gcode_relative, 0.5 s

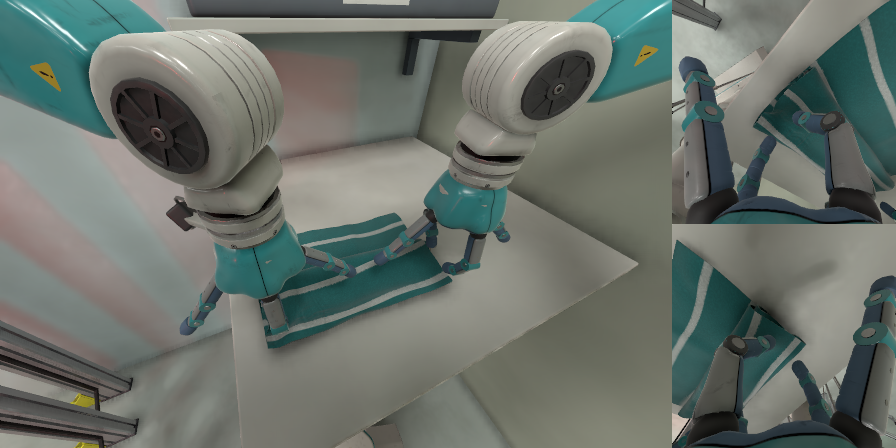R 354 -180 50, 1 -1 -100, -100 -9 -1, 30, tips 0 -22 123, 96 0 108, 0 22 123, -92 0 112. L 303 48 47, 0 0 -100, 96 27 0, 30, tips 0 22 123, 92 0 112, 0 -22 123, -96 0 108. Base. Head -6 42. Camera 159 -9 297, 74 -8 -67, -10 -99 0

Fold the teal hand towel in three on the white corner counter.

T1 G91 G1 X81.8 Y17.3 Z3.2 A0.0 B0.2 C-2.9 S30.2
T2 G91 G1 X84.8 Y22.2 Z4.4 A0.0 B-0.1 C3.9 S30.9
